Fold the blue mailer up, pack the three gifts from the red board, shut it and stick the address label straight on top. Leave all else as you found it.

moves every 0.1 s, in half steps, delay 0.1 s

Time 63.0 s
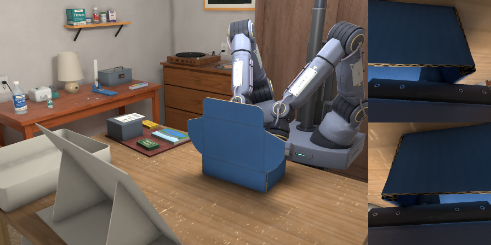C519 R529640528459582461576507436000e559532600 L569639498473583451581492442000e634532537

R487530504 L497504497
L495506497
hold
hold
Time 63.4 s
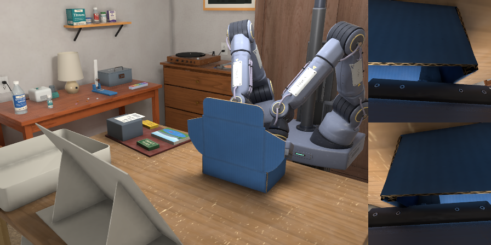C519 R529640528459583461576506435000e558533601 L569639498473582450582492443000e634533537

R489526504 L492502501
R491522503 L489496504
R492520501 L487496506
R494518500 L492500503
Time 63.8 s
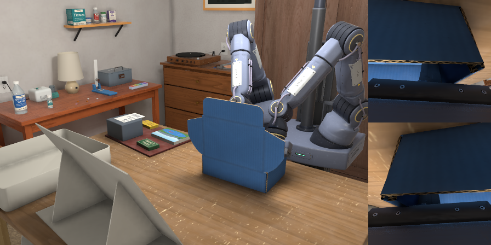C519 R529640528460583462575506434000e558533601 L567638499474582449582492444000e634532538

L498506501
L501510497
L505510496
R492518501 L511508494
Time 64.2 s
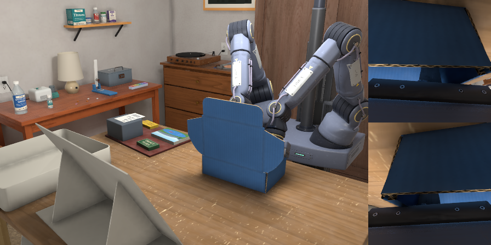C519 R529640528460583462575507435000e559532601 L567639499473581448583492444000e632533538

R490518501 L514508491
R487518504 L517508488
R485518505 L519508487
R483518506 L522508484
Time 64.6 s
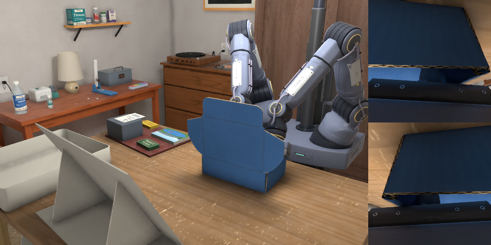C519 R529640529459583462577508437000e559532601 L567639499473582449582492444000e633533538

R481518506 L524510483
R480520509 L523512482
R480522509 L521518482
R480524509 L522524484
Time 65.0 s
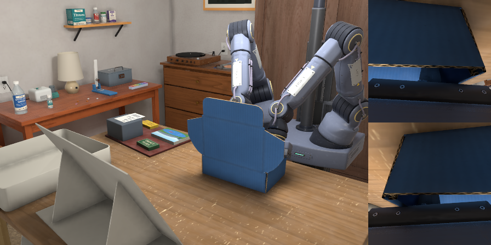C519 R529640529459583462577509436000e559532600 L568639498473582449582493444000e633532538

L520530485
R482526508 L518534485
R484526508 L516536486
L517536488
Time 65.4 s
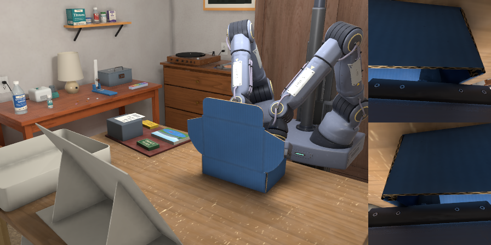C519 R529640528459583461576507435000e559533600 L568639498472582449582492443000e633533538

hold
hold
R487524504 L513522489
R487522504 L510510492
R489520504 L506500494
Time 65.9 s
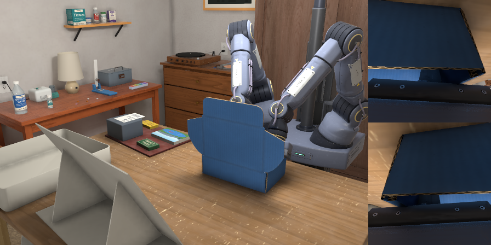C519 R529640528459583462576507435000e558533600 L568639498473582450582492443000e633533538

R490518501 L505492496
L508490493
R488518502 L509494490
R487518504 L511498490
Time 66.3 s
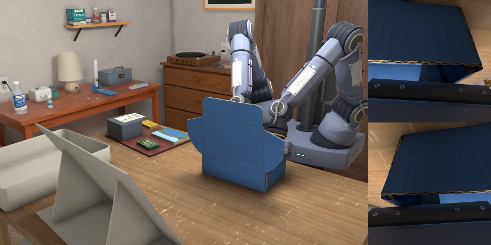C519 R529640529460583462576507435000e559532601 L568638498473582450582492444000e634532538

R485518505 L515500489
hold
hold
L509502490
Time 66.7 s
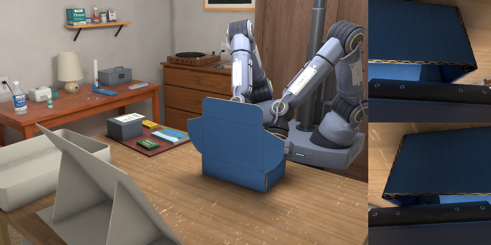C519 R529640529459583462577509437000e559532601 L569638498473582449582492444000e635532538

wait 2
L508504493
R486518503 L506508494
L504514494
R488518502 L504520494
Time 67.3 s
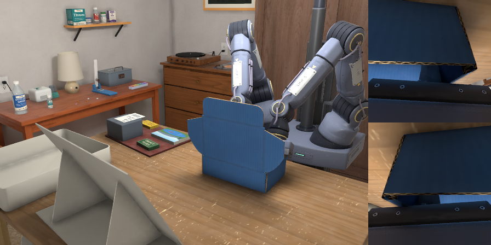C519 R529640529459583462577509437000e559532600 L569638498473582449582492444000e634532538

L505526496
L506532494
L504536494
L504538494
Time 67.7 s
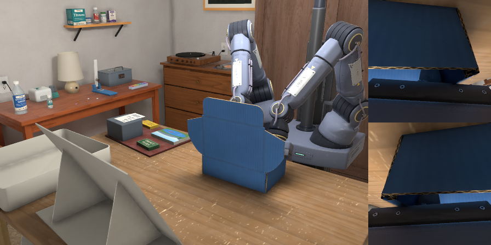C519 R529640528460583462576507435000e559532600 L569639498473582449582492443000e633532538

L504538494
L504538492
hold
hold
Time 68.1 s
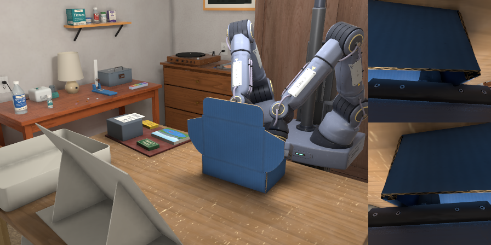C519 R529640528460583462576507435000e558533600 L569640498474583451583493445000e633533537

R488518502 L502522493
R488516502 L503510495493502498500
L502504493502502493500
L501502491511500488500
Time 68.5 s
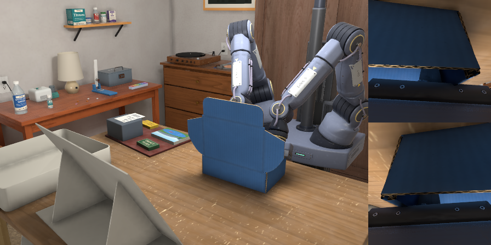C519 R529640528459583462575507435000e559533601 L569640498475584452583493444000e634533537

R487516504 L502500487520496485500
R485516505 L508500487525498479500
R483516506 L514502485526500478500
R482516508 L518504483526500478500
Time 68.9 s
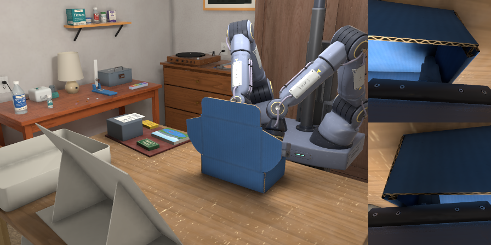C519 R529640529459583463575508435000e559533601 L568640498486592465581490442000e635536530

L518504483518498485500
hold
hold
hold
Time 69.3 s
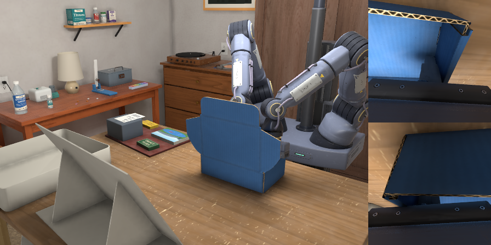C519 R529640529458583463576510435000e559532600 L569640498494597477580491441000e636540525

R482516508 L514502478487498506500
R480516509 L513502477474498515500
R479516511 L514500474467498522500
R477516512 L514500474467498522500
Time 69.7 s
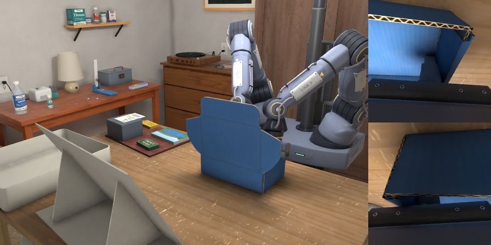C519 R529640529458583463576509435000e559532600 L568639498489595470580491441000e636538527

R475516513 L514498474469496521500
R473516513 L517502475471496520500e493478542
R471516514 L520510478481496513500e495488523
R470516517 L522516478e497496510
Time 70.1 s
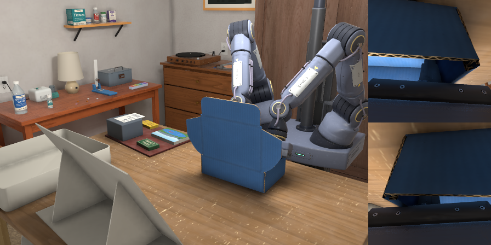C519 R529640529458583463576509436000e559532600 L568639496474584452582492443000e634533537

L522522478
R470518517 L522528478
L522530478
L522534478
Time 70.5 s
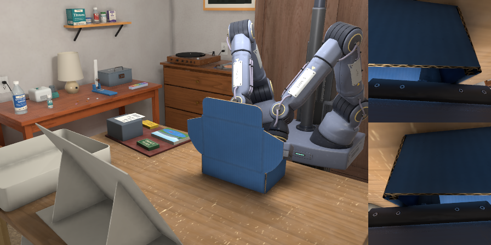C519 R529640529458583463576510436000e559532600 L568639496473582450582492443000e632533538

R470520517
L520532478
R472520516
hold
